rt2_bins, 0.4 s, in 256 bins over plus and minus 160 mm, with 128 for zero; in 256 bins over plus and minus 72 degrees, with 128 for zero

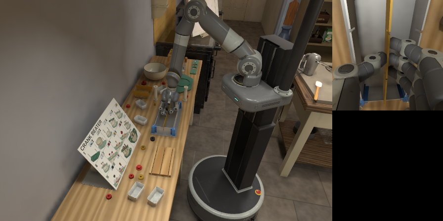R 417 -257 76, 11 -5 -99, 86 -49 12, 0, tips 0 -12 175, 30 9 177, 0 9 177, -30 9 177. Base. Camera 847 910 1036, -27 -75 -61, -94 33 1

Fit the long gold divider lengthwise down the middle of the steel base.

0 128 128 126 128 128 128 255 128 128 128 128 128 128 128 128 128 128 128 128 128 128 128
